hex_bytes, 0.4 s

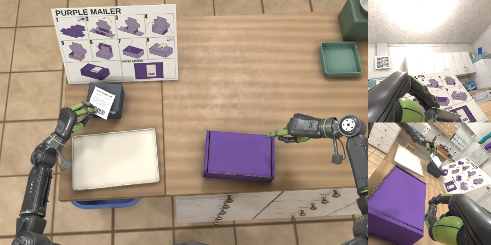R 344 1256 442, -25 97 5, -93 -26 25, 0, tips 33 78 94, 29 110 121, 5 40 64, -10 38 59, -22 37 55. L -305 1260 540, 69 41 60, -4 85 -53, 0, tips 15 -41 124, 24 -51 125, 7 -55 125, -10 -42 58, -22 -41 53. Base. Camera 2286, 0 93 37, 100 0 0

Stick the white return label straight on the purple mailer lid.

800800800800800800FFF8008008008008008008008008008008008008008008009776496FD800800800FFF8008008007FB7F47FF8008008007FD7FA80C800800800800800800
